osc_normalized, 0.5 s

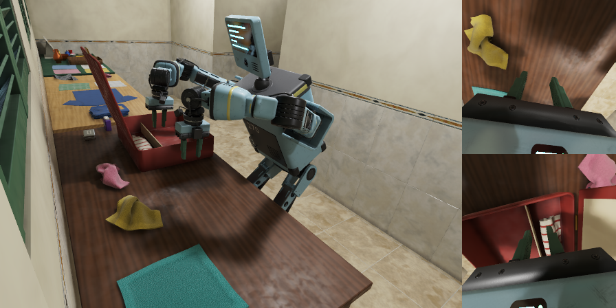R 570 -160 200, 9 0 -100, 100 1 9, 30. L 568 170 199, 7 1 -100, -100 1 -7, 46. Base. Camera 945 973 654, -51 -74 -45, -84 54 6

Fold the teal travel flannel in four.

[0.000, 0.000, 0.000, 0.000, 0.000, 0.000, 0.45, 0.000, 0.000, 0.000, 0.000, 0.000, 0.000, 0.16, 0.007, 0.555, 0.002]
